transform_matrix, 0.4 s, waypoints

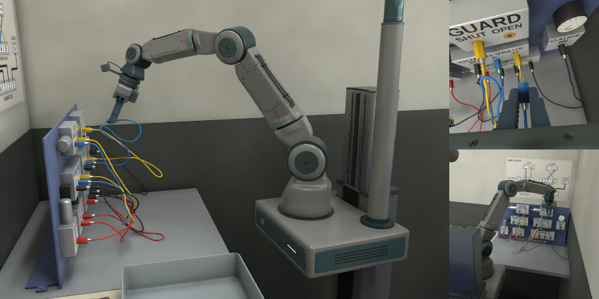R 570 -399 336, 42 -10 -90, -23 -97 0, 13. Base. Camera 648 1034 555, -30 -92 -23, -95 31 -1
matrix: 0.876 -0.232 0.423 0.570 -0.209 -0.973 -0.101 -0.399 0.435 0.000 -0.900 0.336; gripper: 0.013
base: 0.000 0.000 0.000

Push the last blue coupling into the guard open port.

matrix: 0.861 -0.084 0.502 0.608 -0.074 -0.996 -0.039 -0.400 0.504 -0.004 -0.864 0.320; gripper: 0.000
base: 0.000 0.000 0.001
